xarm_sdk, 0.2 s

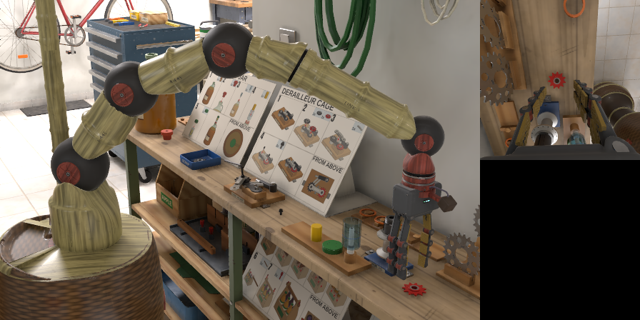R 711 -282 67, 0 -1 -100, -94 -34 1, 62. Base. Camera 155 -1301 708, 17 92 -35, 98 -19 -1
arm.set_servo_cartesian([710.8, -281.8, 66.9, 179.7, -0.8, -70.1])
arm.set_gripper_position(400)
base.move(0.0, 0.0, 0.0)

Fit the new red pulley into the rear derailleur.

arm.set_servo_cartesian([716.7, -285.7, 54.1, 179.7, -0.7, -69.6])
base.move(0.0, -0.1, 0.0)
